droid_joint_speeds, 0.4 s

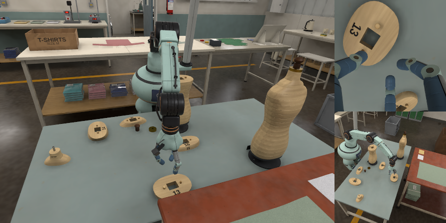R joints 13 61 55 2 57 155, 623 -151 86, -2 0 -100, -98 -19 2, 46, tips 0 -51 147, 18 11 147, -18 11 146. Torso joints 275. Base. Camera 1167 -352 635, -82 28 -49, 31 95 3

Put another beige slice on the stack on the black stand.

[0.01, 0.13, -0.13, -0.01, -0.02, 0.19, 0.67, 0.000, 0.000, 0.000, 0.000, 0.000, 0.000, 0.000, 0.000, 0.000, 0.000, 0.000, 0.000, 0.000]
